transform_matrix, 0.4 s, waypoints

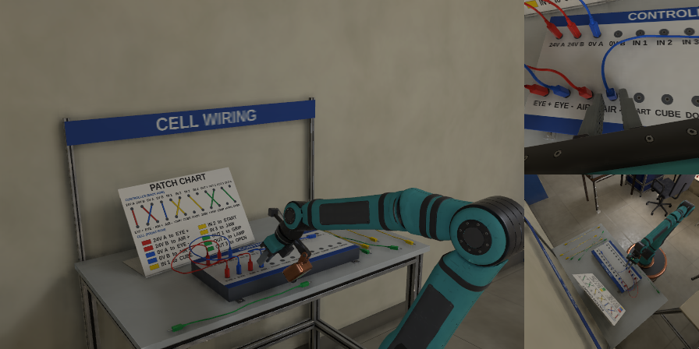R 474 42 73, 63 14 -77, 23 -97 0, 23. Camera -680 878 694, 79 -57 -24, -59 -81 -2
matrix: 0.746 0.229 0.625 0.474 0.178 -0.973 0.145 0.042 0.642 0.003 -0.767 0.073; gripper: 0.023

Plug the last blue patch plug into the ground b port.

matrix: 0.802 0.459 0.382 0.456 0.426 -0.888 0.172 0.014 0.418 0.025 -0.908 0.155
